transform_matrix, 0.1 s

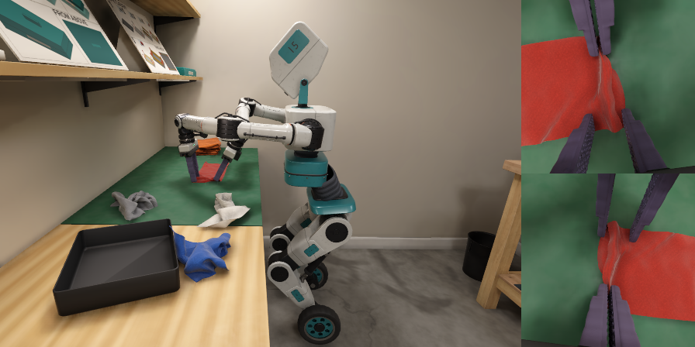R 442 116 22, 46 -6 -89, 0 -100 7, 4. L 544 112 17, -14 -3 -99, 0 100 -3, 38. Base. Camera 172 1336 443, 6 -95 -31, -100 -7 2
right matrix: 0.888 0.001 0.460 0.442 0.032 -0.998 -0.059 0.116 0.459 0.067 -0.886 0.022; gripper: 0.004
left matrix: -0.990 0.001 -0.139 0.544 0.006 0.999 -0.031 0.112 0.139 -0.032 -0.990 0.017; gripper: 0.038
base: 0.000 0.000 0.000

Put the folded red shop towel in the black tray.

right matrix: 0.888 0.001 0.460 0.442 0.032 -0.998 -0.058 0.116 0.459 0.066 -0.886 0.022; gripper: 0.003
left matrix: -0.990 0.002 -0.140 0.543 0.006 0.999 -0.032 0.112 0.140 -0.032 -0.990 0.013
